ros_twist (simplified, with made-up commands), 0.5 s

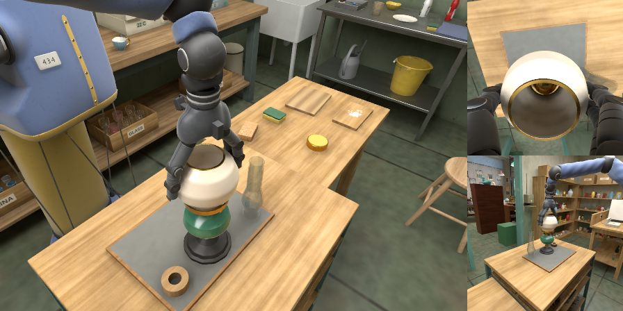R 804 -167 273, 0 0 -100, 32 95 0, 141, tips 0 -84 177, 15 79 178, -15 79 179. Camera 1088 -573 746, -36 67 -65, 87 50 4

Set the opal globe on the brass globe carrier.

twist: {linear: {x: -0.001, y: 0.000, z: -0.003}, angular: {x: 0.00, y: 0.00, z: 0.03}}
gripper: {position: 0.146}
thumb: {thumb_x: 0.000, thumb_y: -0.038, thumb_z: -0.009}
index: {index_x: 0.000, index_y: 0.030, index_z: -0.005}
middle: {middle_x: 0.000, middle_y: 0.030, middle_z: -0.005}
